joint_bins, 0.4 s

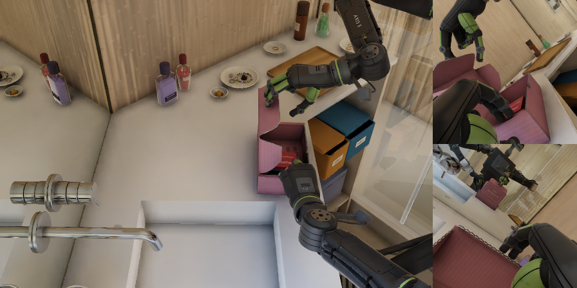R joints 94 26 -106 131 20 -93 106, 456 -30 1047, 46 4 -89, 88 9 46, 50, tips 15 16 124, 24 82 125, 4 81 124, -10 41 63, -22 39 58. L joints 32 56 -59 107 134 -30 -85, 399 85 914, 16 -59 -79, -19 77 -61, 27, tips 15 -26 124, 23 -68 126, 7 -68 125, -10 -40 66, -21 -39 60. Torso joints 468. Base. Camera 456 831 1715, 13 -72 -68, -98 -18 0

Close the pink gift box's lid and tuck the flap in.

146 133 152 104 198 155 97 154 128 124 128 128 132 128 130 129 129 128 128 129 129 128 129 129 128 128 128 128 128 129 31 128 128 128 128 128 128 128 128 128 128 128 128 128 128 128 127 128 128 128
